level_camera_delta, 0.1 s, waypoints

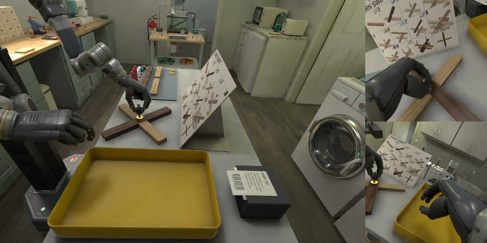R -237 323 356, 38 86 35, 88 -45 15, 12, tips 15 33 124, 24 60 126, 6 60 125, -10 40 66, -21 39 60. L -153 397 623, 8 97 -24, -96 1 -27, 17, tips 15 -31 124, 23 -60 125, 6 -65 125, -10 -43 56, -22 -41 51. Base. Camera 1276, 4 58 81, 100 -6 0

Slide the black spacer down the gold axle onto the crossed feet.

R500500500500500500501t500500500i499500499m500500500r500500500l500500500 L501516500499500499485t501489497i499506498m500505498r501501500l501501501 B500500500
